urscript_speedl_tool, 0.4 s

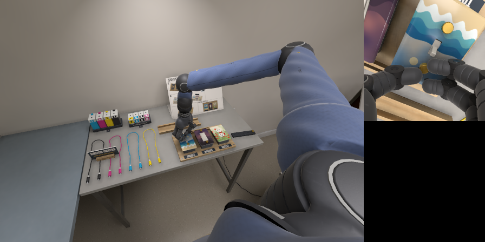R 12 717 625, -1 100 1, -75 0 -66, 2, tips 0 -14 158, 15 13 160, -15 8 158. Base. Head -32 43. Camera 1638, 0 69 73, 100 0 0

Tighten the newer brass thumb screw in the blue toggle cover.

speedl(in_tool([0.003, -0.011, 0.001, 0.01, 0.00, 1.57]), a=5)
rq_move(255)
set_thumb([0.000, 0.000, 0.000])
set_index([0.000, -0.003, 0.000])
set_middle([0.000, -0.002, 0.002])
set_base([0.000, 0.000, 0.000])
set_head([0.00, 0.00])
